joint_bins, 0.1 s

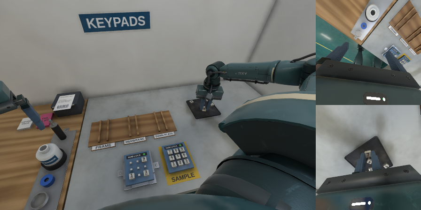R joints 74 89 -96 89 -90 68 -133, 354 -562 55, 1 -1 -100, 73 69 0, 17. L joints 100 29 -85 97 -80 99 -111, 452 94 273, 0 0 -100, 0 -100 0, 110. Torso joints 386. Base. Head -39 42. Camera 95 -52 541, 58 -46 -67, -62 -78 0

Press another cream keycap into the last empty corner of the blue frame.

127 129 131 144 123 130 174 20 128 128 128 128 128 128 128 255 128 128 128 128 128 128
